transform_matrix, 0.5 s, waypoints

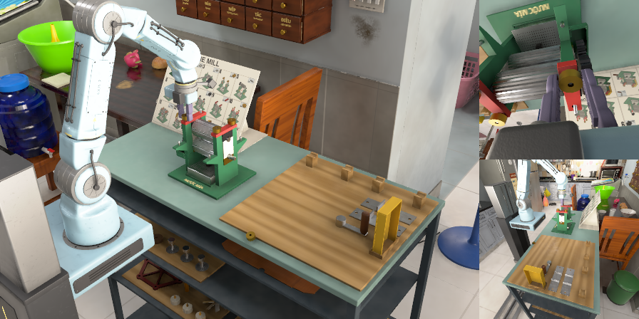R 459 8 213, 0 0 -100, 0 100 0, 25. Base. Camera -562 -1096 955, 64 57 -52, 65 -76 -3
matrix: -1.000 -0.004 0.000 0.459 -0.004 1.000 -0.001 0.008 0.000 -0.001 -1.000 0.213; gripper: 0.025
base: 0.000 0.000 0.000

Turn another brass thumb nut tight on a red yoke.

matrix: -0.999 -0.050 0.000 0.460 -0.050 0.999 -0.002 0.008 0.000 -0.002 -1.000 0.213; gripper: 0.040
